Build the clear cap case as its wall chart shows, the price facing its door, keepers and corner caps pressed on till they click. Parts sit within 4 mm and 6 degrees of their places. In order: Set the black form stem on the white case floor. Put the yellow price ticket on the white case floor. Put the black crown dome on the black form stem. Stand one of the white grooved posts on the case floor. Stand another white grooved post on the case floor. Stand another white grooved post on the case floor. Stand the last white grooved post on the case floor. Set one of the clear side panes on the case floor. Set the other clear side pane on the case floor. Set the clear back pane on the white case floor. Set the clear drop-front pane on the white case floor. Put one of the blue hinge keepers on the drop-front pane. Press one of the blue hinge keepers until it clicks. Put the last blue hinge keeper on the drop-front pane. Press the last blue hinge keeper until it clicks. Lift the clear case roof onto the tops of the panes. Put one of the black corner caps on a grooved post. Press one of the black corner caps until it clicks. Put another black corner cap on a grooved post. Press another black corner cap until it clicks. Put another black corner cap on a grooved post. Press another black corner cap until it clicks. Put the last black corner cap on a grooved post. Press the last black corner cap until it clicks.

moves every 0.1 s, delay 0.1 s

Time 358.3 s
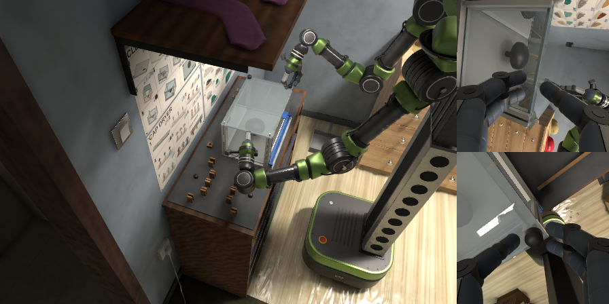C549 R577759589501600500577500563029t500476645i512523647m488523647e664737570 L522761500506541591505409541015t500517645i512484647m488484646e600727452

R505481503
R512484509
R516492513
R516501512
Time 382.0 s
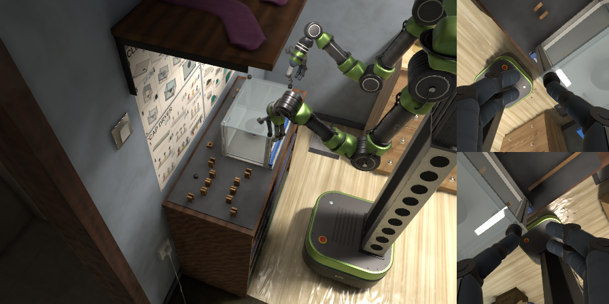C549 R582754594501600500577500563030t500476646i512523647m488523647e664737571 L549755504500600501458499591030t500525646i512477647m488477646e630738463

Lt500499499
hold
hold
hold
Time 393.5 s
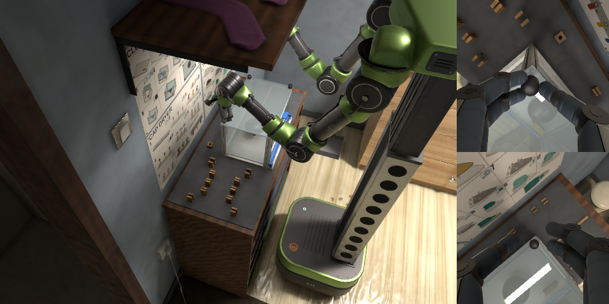C549 R527731611474588539583500556030t500476646i512523647m488523647e616734565 L498756529500600500459500591012t500515645i512485646m488485646e572732468

hold
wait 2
L501500499
L501501499
L501502499
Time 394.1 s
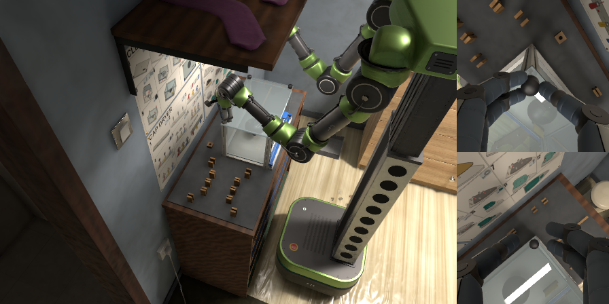C549 R527731611474588539583500556030t500476646i512523647m488523647e616734565 L498756529499600500459500591012t500515645i512485646m488485646e572732468

L501504499
L501504499
L501504499
L501504499
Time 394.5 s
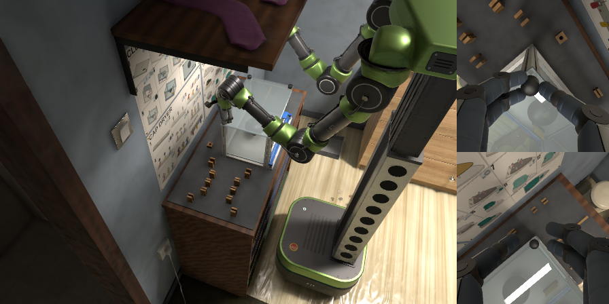C549 R527731611474588539583500556030t500476646i512523647m488523647e616734565 L498758529500600500459500591012t500515645i512485646m488485646e573732467

L501504499
L501504499
hold
hold
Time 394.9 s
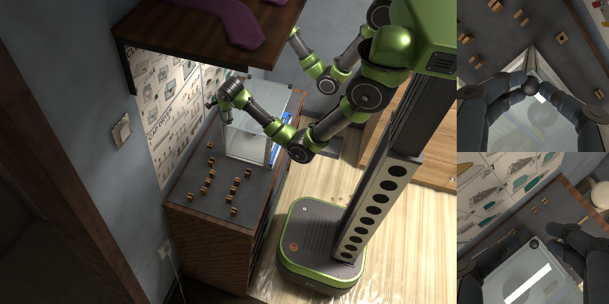C549 R527731611474588539583500556030t500476646i512523647m488523647e616734565 L498759529499600500459500591012t500515645i512485646m488485646e573732467

hold
Lt500496499i500503499m500503499
Lt500499500i500500501m500500501
Lt500502500i500498500m500498500
Lt500503500i500497500m500497500
Lt500504499i500496499m500496499
Lt500507500i500493500m500493500
Lt500507500i500495500m500495500
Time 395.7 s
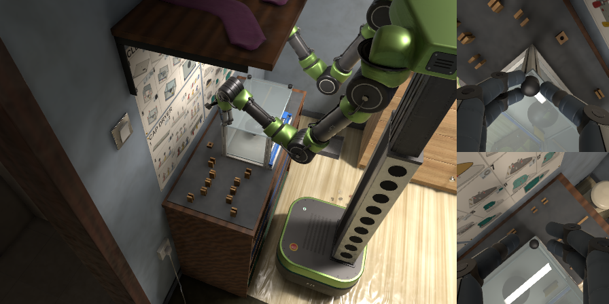C549 R527731611474588539583500556030t500476646i512523647m488523647e616734565 L498760529500600500459500591019t500518645i512482646m488482646e573732467

hold
hold
hold
L501494499
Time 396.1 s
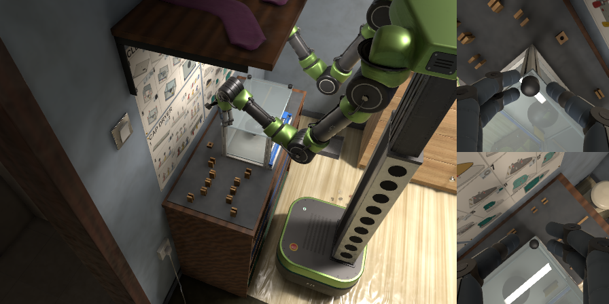C549 R527731611474588539583500556030t500476646i512523647m488523647e616734565 L498760529499600500459500591029t500524645i512478646m488478646e573732467

L501485499
L503480495
L506482488
L509491482
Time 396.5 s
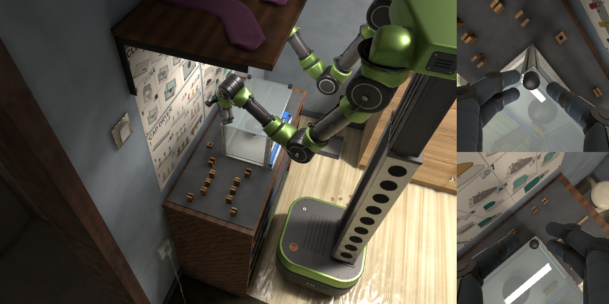C549 R527731611474588539583500556030t500476646i512523647m488523647e616734565 L498755528499600500459499591029t500524645i512478646m488478646e573732467

L509499481
L507505485
L504509491
L502510496
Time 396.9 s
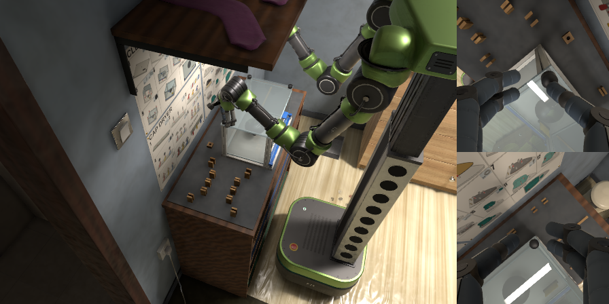C549 R528730611474588539583500556030t500476646i512523647m488523647e616734565 L501755523499600500459499591029t500524645i512478646m488478646e575734464

L501510498
L501511498t500500501
L501511498
L501507498t500502502
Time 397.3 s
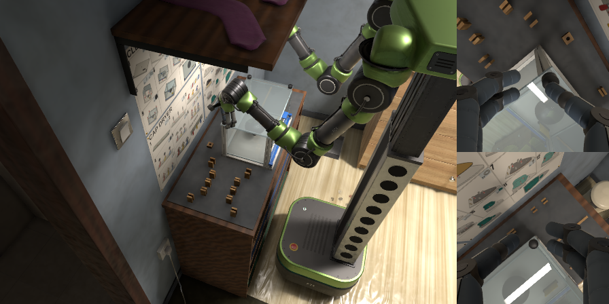C549 R528730611473588539583500556030t500476646i512523647m488523647e616734565 L501756523498600502459498591028t500523644i512478646m488478646e576734463

L501502497
L501497497
L501493498t500503502
L501491499t500502502
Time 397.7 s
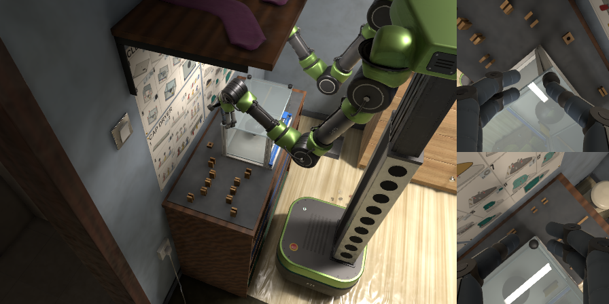C549 R527731611474588539583500556030t500476646i512523647m488523647e616734565 L501755522499600501459499591030t500525646i512478646m488478646e576734464

hold
Lt500499499
L502498499
hold
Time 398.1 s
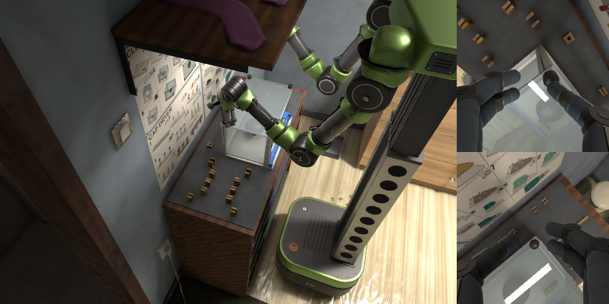C549 R527730611474588539583500556030t500476646i512523647m488523647e616734565 L501754522499600500459499591030t500525646i512478646m488478646e575734464

hold
L501490499t500504500i500495500m500495500
L504480498t500507500i500492500m500492500
L513468494
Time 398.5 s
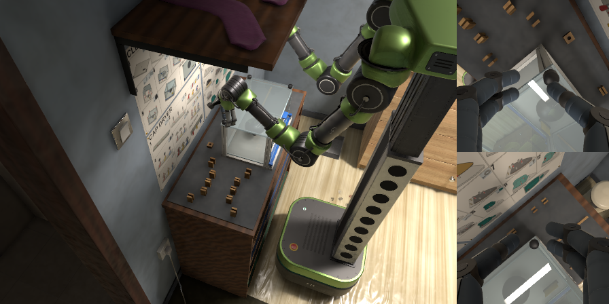C549 R527731611474588539583500556030t500476646i512523647m488523647e616734565 L501752522500600500459500591033t500526645i512476646m488476646e575734464

L523462491
L530460488
L532462487
L528469488
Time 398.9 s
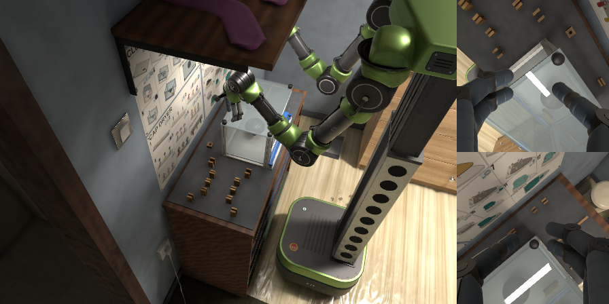C549 R528730611474588539583500556030t500476646i512523647m488523647e616734565 L509738519499600501459499591044t500531645i512470646m488470646e576734465

L522477491
L513486494
hold
hold
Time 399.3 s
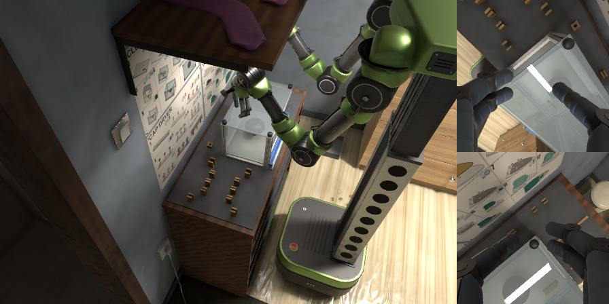C549 R528731611474588539583500556030t500476646i512523647m488523647e616734565 L515733517499600500459499591044t500531645i512470646m488470646e577734465

hold
hold
B497500500
B486500500
B471500500
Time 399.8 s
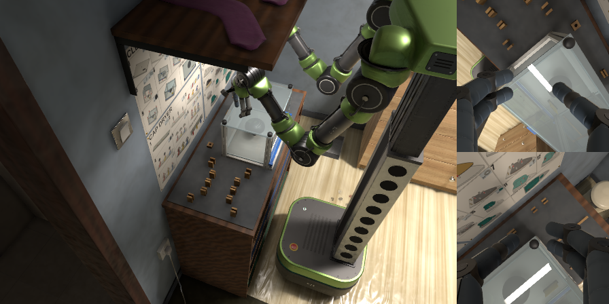C549 R528731611474588539583500556030t500476646i512523647m488523647e616734565 L515732517500600500459500591044t500531645i512470646m488470646e577734465

B458500500
L509496497 B448500500
B441500500
L502499499 B439500501
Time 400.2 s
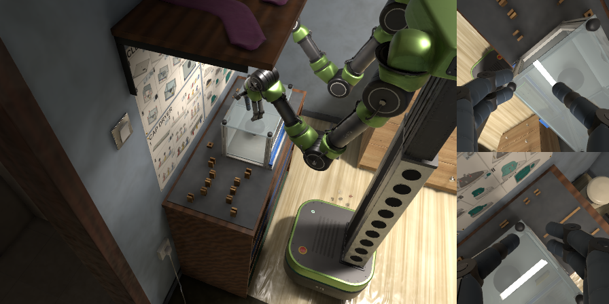C549 R543731605474588539583500556030t500476646i512523647m488523647e632735559 L530732511500600500459500591044t500531645i512470646m488470646e592734459

B442500501
B449500500
B460500500
B474500500
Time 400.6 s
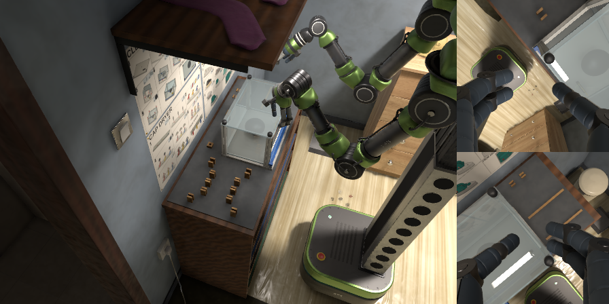C549 R569730595473588539583500556030t500476646i512523647m488523647e658734549 L556732501499600500459499591044t500531645i512470646m488470646e618734449

B488500500
hold
hold
hold
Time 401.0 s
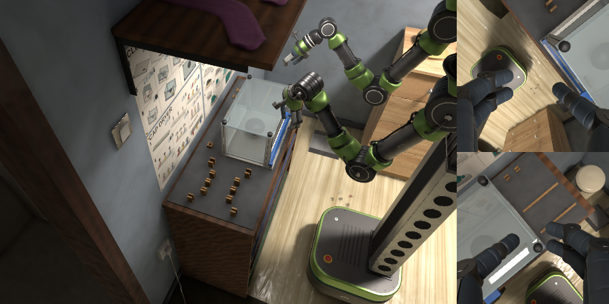C549 R573730593473588539583501556030t500476646i512523647m488523647e661734548 L561732499499600500458499591044t500531645i512470646m488470646e621734447

hold
hold
hold
hold
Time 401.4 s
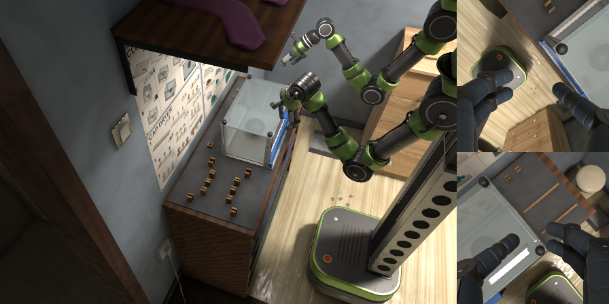C549 R572731594474588539583500556030t500476646i512523647m488523647e661734548 L560732500499600500458500591044t500531645i512470646m488470646e621734447

hold
hold
hold
hold
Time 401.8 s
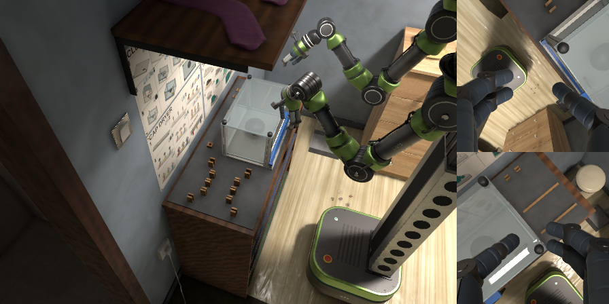C549 R572731594474588539583500556030t500476646i512523647m488523647e661734548 L560732500500600500459500591044t500531645i512470646m488470646e621734447

hold
hold
hold
hold
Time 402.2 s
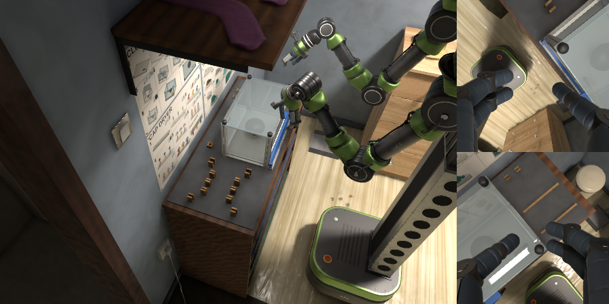C549 R572730593473588539583500556030t500476646i512523647m488523647e661734548 L560732500499600500458500591044t500531645i512470646m488470646e621734447

hold
hold
hold
hold
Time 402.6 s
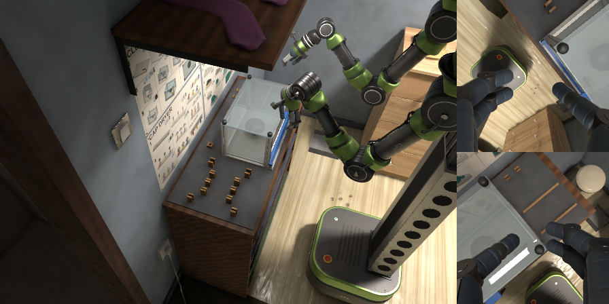C549 R572731594474588539583500556030t500476646i512523647m488523647e661734548 L560732500500600500459500591044t500531645i512470646m488470646e621734447

hold
hold
hold
hold
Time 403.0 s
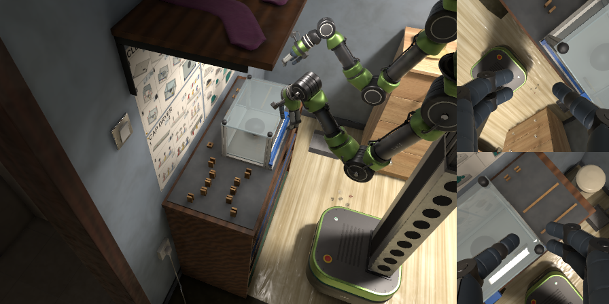C549 R572730593473588539583500556030t500476646i512523647m488523647e661734548 L560732500499600500459500591044t500531645i512470646m488470646e621734447

hold
hold
hold
hold
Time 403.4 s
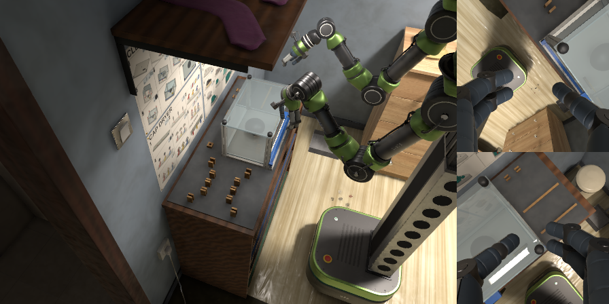C549 R572731593473588539583500556030t500476646i512523647m488523647e661734548 L560732500499600500459500591044t500531645i512470646m488470646e621734447

done
